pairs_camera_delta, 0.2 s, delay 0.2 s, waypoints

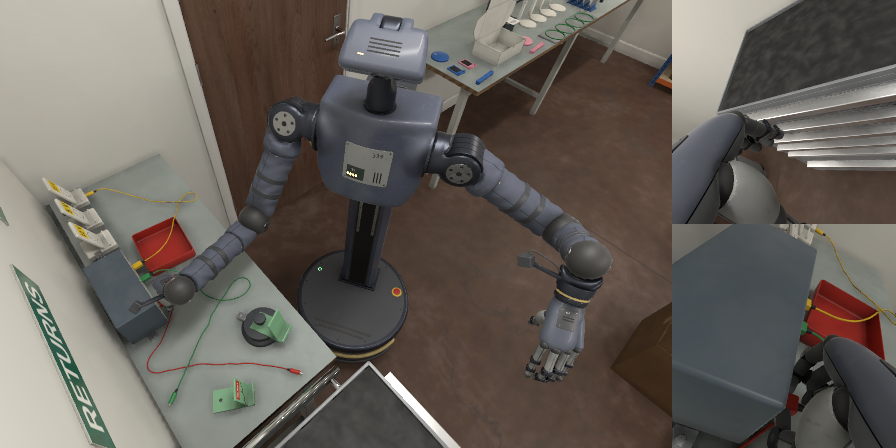R -508 233 1138, -22 68 70, -59 -67 46, 6, tips 16 32 107, 18 60 109, 7 46 63, -10 43 56, -22 42 51. L 414 258 809, -4 61 79, 31 -75 59, 96, tips 15 12 123, 21 -106 124, 4 -106 125, -13 -107 122, -28 -104 102. Base. Camera 1107, 4 -61 -79

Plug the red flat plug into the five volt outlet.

R: position x=-7 y=+2 z=-3 rotation rx=+1.4 ry=-0.6 rz=+1.7 grip=-6 thumb thumb_x=+6 thumb_y=+22 thumb_z=-13 index index_x=+5 index_y=-22 index_z=-16 middle middle_x=+0 middle_y=+0 middle_z=+0 ring ring_x=+0 ring_y=+0 ring_z=+0 little little_x=+0 little_y=+0 little_z=+0 | L: position x=-2 y=+0 z=-1 rotation rx=+0.0 ry=+0.1 rz=-0.1 | base forward=+0 left=+0 turn_left=+0.0
